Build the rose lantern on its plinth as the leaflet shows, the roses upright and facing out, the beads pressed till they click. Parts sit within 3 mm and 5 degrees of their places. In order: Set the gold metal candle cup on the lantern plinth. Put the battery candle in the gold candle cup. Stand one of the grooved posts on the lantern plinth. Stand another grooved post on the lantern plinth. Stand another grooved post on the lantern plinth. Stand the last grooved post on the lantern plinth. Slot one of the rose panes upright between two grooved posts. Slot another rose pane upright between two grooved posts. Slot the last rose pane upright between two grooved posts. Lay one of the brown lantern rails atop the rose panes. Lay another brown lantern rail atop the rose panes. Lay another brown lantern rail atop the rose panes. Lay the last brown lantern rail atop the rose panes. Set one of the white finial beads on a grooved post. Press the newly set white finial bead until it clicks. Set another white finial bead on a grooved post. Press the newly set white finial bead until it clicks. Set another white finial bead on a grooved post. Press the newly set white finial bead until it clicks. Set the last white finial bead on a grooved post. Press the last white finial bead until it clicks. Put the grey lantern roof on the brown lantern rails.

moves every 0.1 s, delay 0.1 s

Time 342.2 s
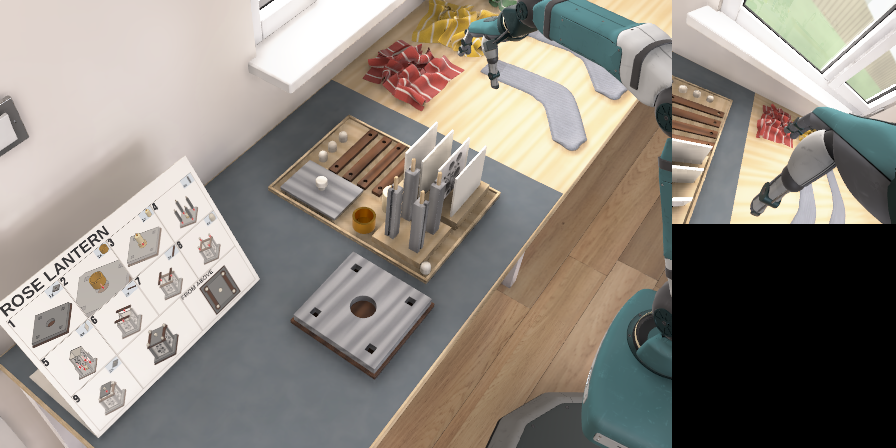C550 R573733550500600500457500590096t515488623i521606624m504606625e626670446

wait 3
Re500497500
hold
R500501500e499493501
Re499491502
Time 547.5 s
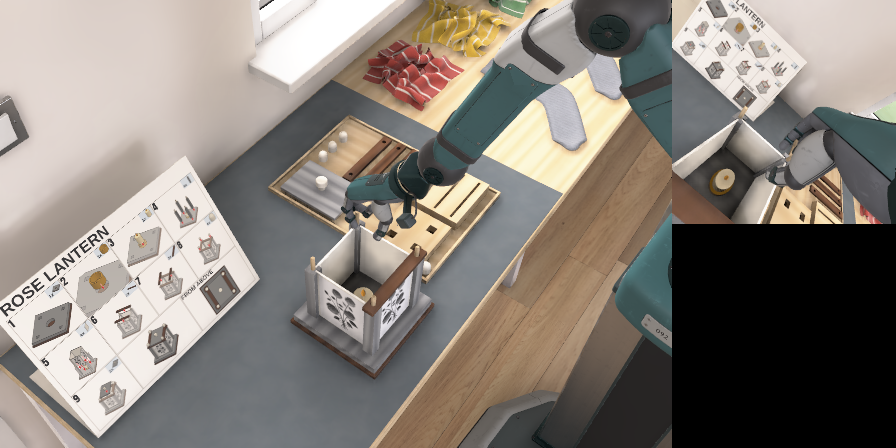C550 R510742455499600497415500552019t514523624i515570625m506544574e577614422

R472500543508493497500
R472502542508492497500
R474504541508493497500
R476507538507493497500
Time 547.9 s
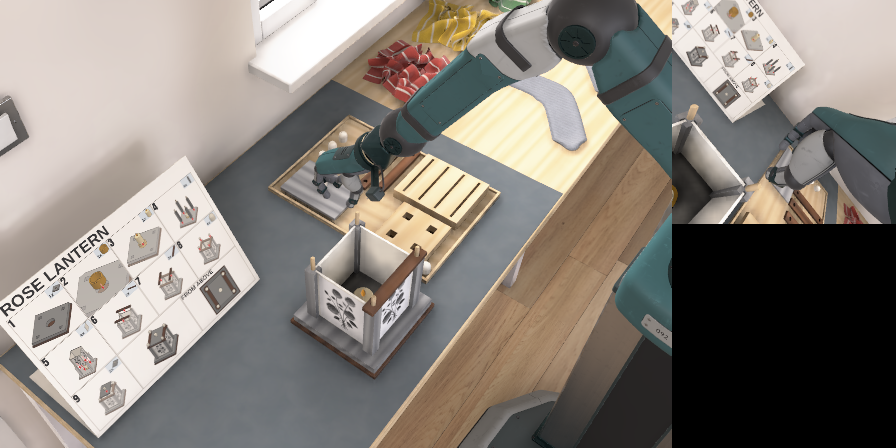C550 R498743473503600509410499543019t514523624i515570625m506544574e572623428

R479511533506494497500
R483517526505495498500
R489519516503497499500
R495517508502498500500
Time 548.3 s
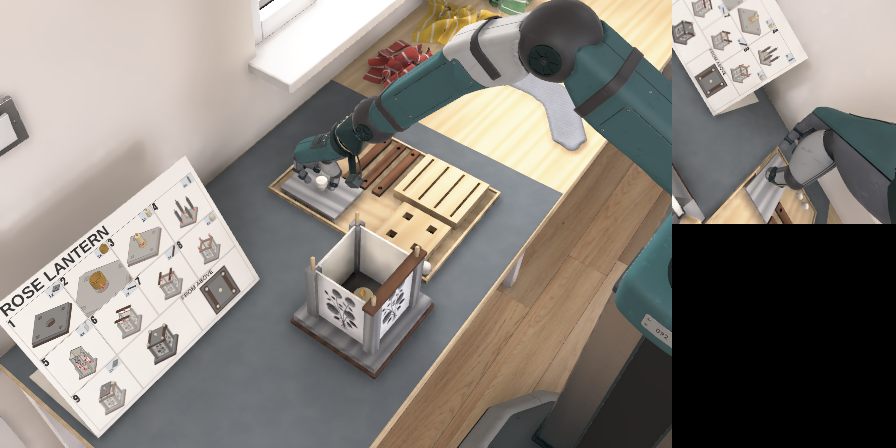C550 R491749484507599515407501536019t514523624i515570625m506544574e567634434

R499511502
hold
hold
hold
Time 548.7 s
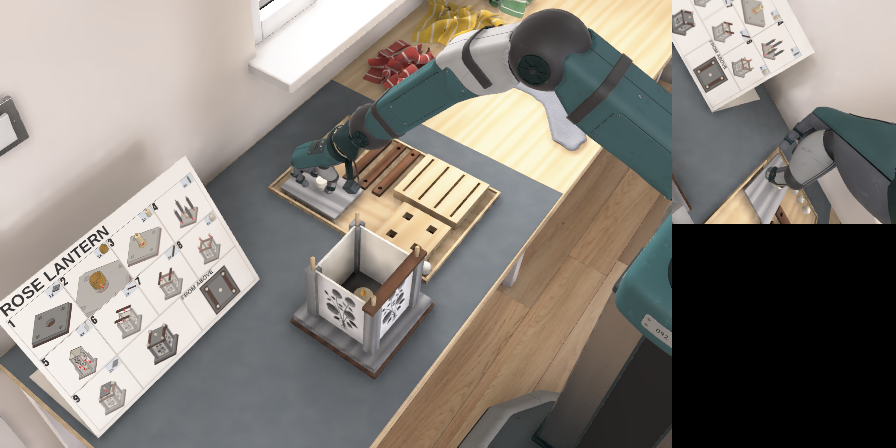C550 R490752484506598516407500536019t514523624i515570625m506544574e566637435

B498500495
R500500500 B492500481
R501500501 B485501462
R502500503 B479501447
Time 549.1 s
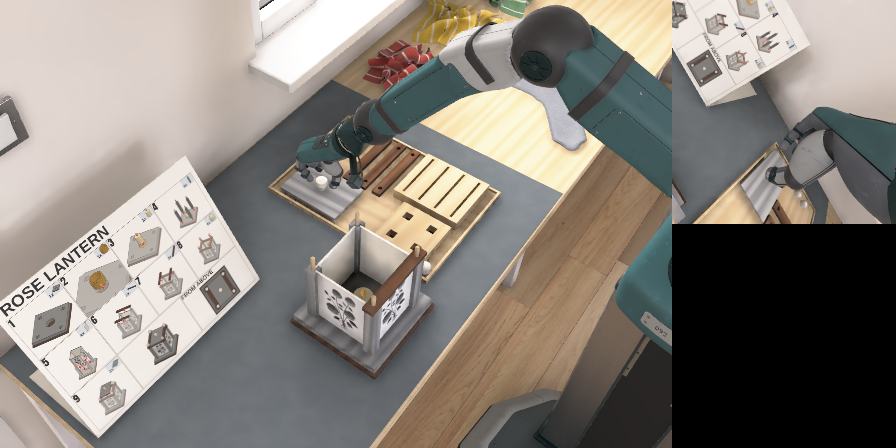C550 R497752494507598516409500541019t514523624i515570625m506544574e570637441

B477501442
B478501447
B484501459
R500500499500500500500 B492500479
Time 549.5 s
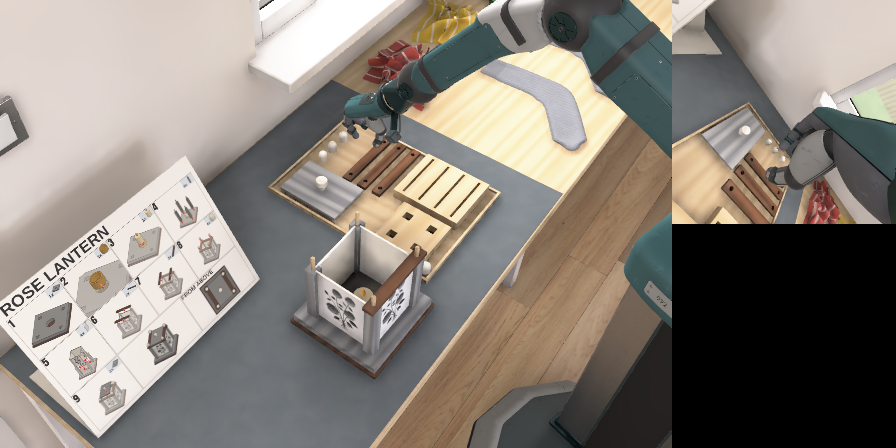C550 R519752522509598515416500554019t514523624i515570625m506544574e583637457

R499500499
R498500498
hold
hold
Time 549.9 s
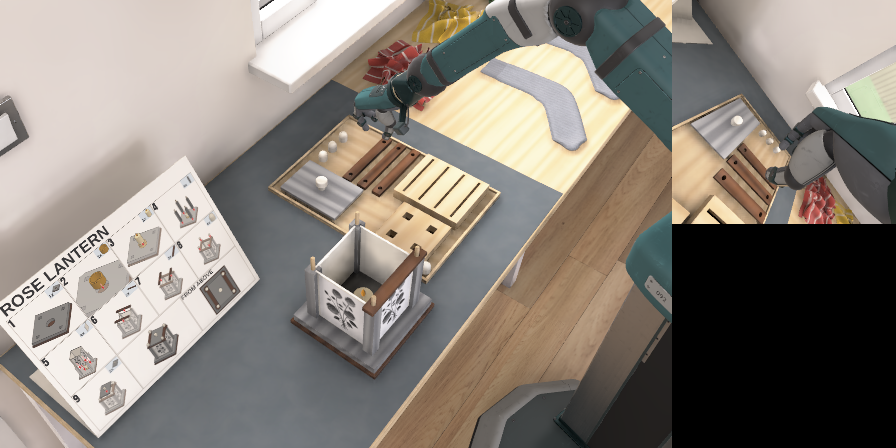C550 R520752522509598515416500555019t514523624i515570625m506544574e584637458

R500499503
R499500506500501500500t501501500
R498511514t501504500i500497500m500500499
R498526522500502500500t501500500i500501500m499500500
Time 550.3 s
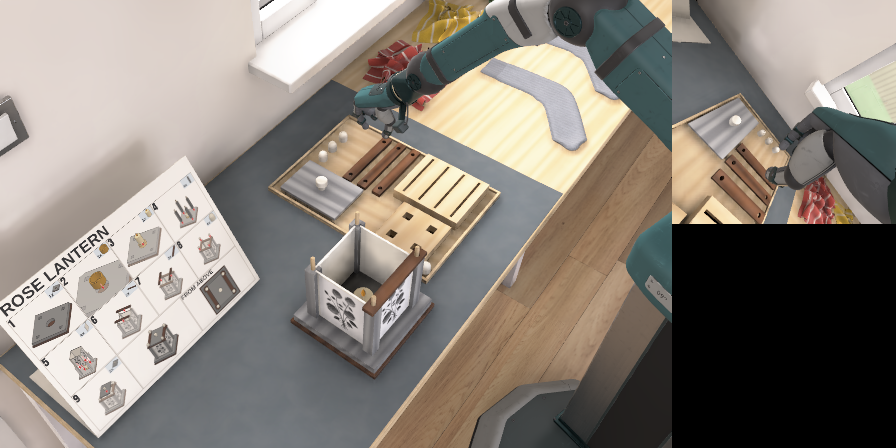C550 R519753525510598515417500555017t515524624i515570625m506544574e583639459

R497538527500503500500t500503499i500497499m500500499
R497542527t499500500i500499500m500500501
R497544527501502500500t499500500
R497543526501502501500t500499501
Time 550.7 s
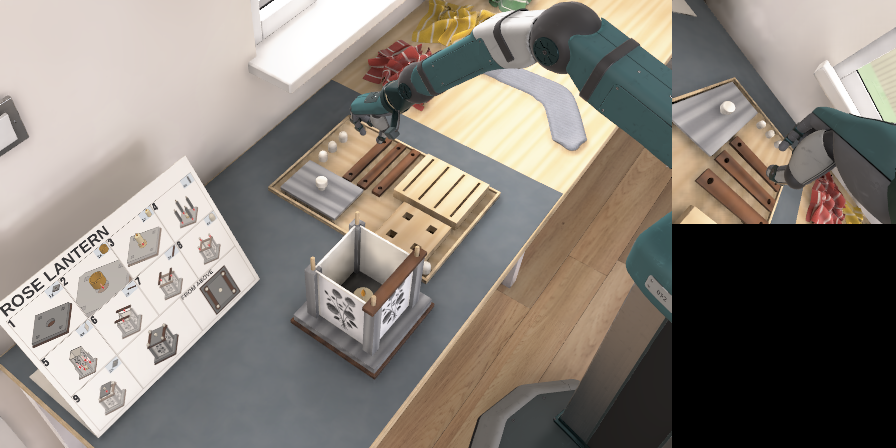C550 R518770536511598514419501558016t515526624i515569625m506544574e581659465

R498540523501502501500
R498534518501502501500
R499524512
R499516507
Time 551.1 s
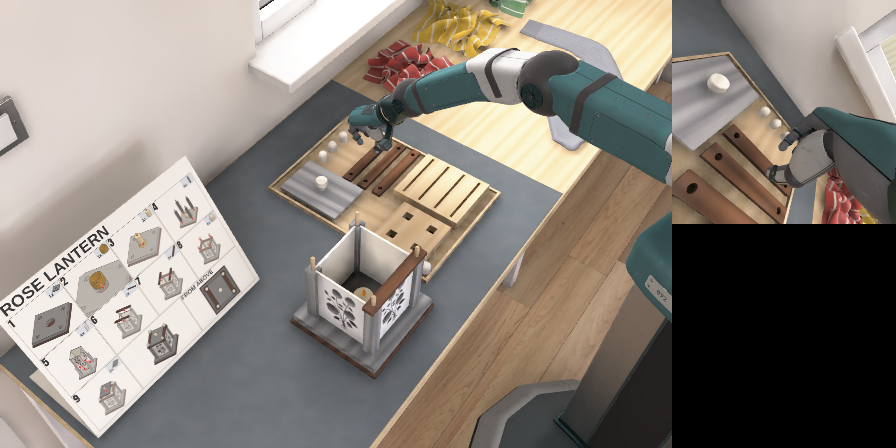C550 R517784544511598514420500560016t515525625i515569625m506544574e582680467

R499508503
R500503501500500500500
hold
hold
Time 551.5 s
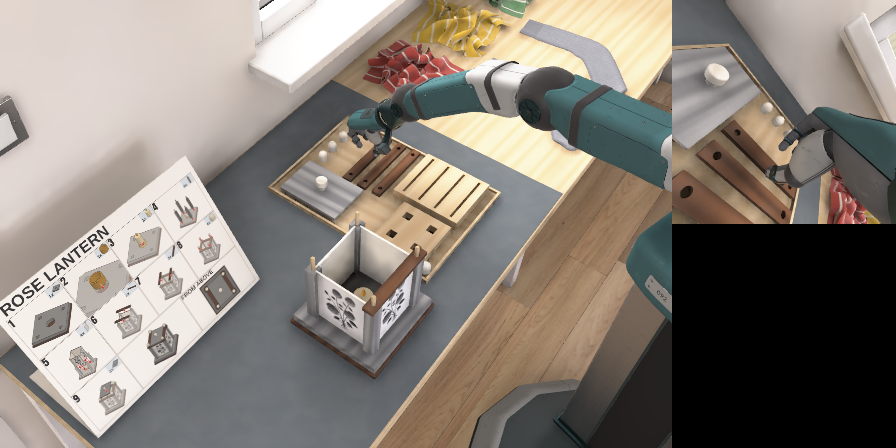C550 R517786545511598514420500560016t515525625i515569625m506544574e583684467

R500504500
R500509499
R500513499
R500514500t500507499i500495500
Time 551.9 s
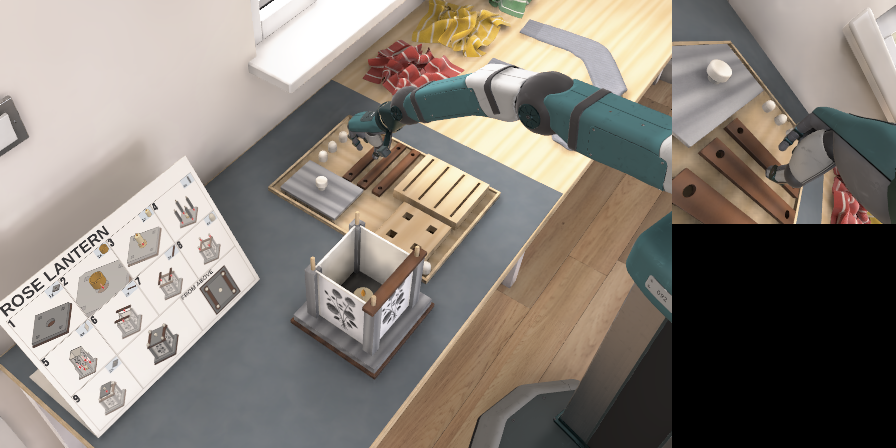C550 R517790545511598514420500560016t515525625i515569625m506544574e583688467

R500512500
R500509500t500506500i500495500
R500505500t500504500i500495500
Rt500501499i500497499
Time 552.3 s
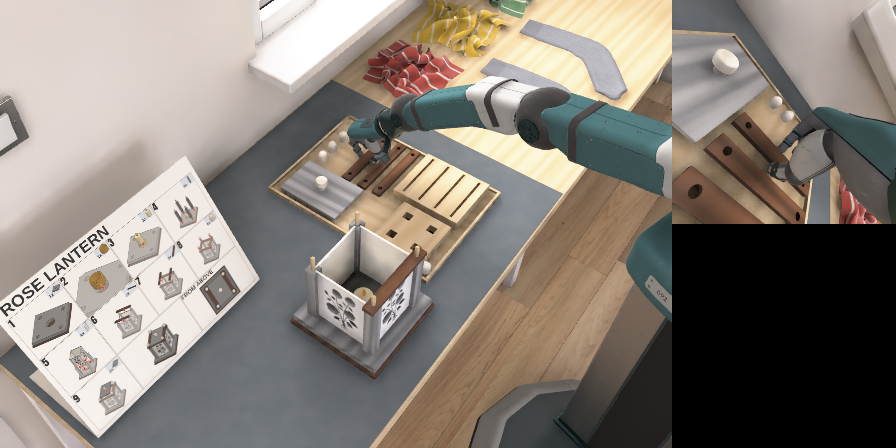C550 R517793545511598514420500560009t515530625i515564626m506544574e584693466

Rt501506498i501493498m500500498
R500503500500500500500t502511496i502489496m500500497
R501502499m500500497
Rt501511497m500500497
